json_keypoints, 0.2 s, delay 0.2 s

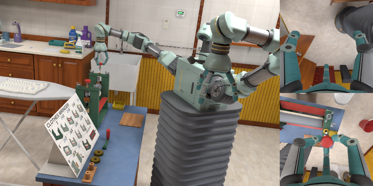R 404 -675 358, -1 0 -100, -74 -68 1, 32, tips 0 -22 146, 21 13 146, -22 13 146. L 271 407 529, 0 0 -100, 0 -100 0, 142, tips 0 82 147, 71 -41 147, -71 -41 147. Base. Camera 860 1124 840, -37 -86 -35, -93 37 9
{"right": {"points": [404.8, -675.6, 478.3, 422.9, -657.9, 358.2, 384.7, -693.0, 358.5], "thumb": [0.0, -22.4, 145.7], "index": [20.9, 12.5, 146.0], "middle": [-21.7, 12.6, 145.8]}, "left": {"points": [270.8, 407.0, 648.5, 270.6, 325.9, 528.5, 270.6, 488.0, 528.5], "thumb": [0.0, 82.0, 146.6], "index": [71.1, -41.0, 146.5], "middle": [-71.1, -41.0, 146.5]}, "base": [0.0, 0.0, 0.000]}

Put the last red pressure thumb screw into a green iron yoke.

{"right": {"points": [407.7, -672.0, 473.5, 420.2, -660.3, 353.3, 393.4, -685.0, 353.6], "thumb": [0.0, -15.4, 142.8], "index": [11.5, 7.4, 141.9], "middle": [-10.8, 6.9, 141.0]}, "left": {"points": [270.8, 407.3, 648.5, 270.6, 326.1, 528.6, 270.6, 488.2, 528.4]}}
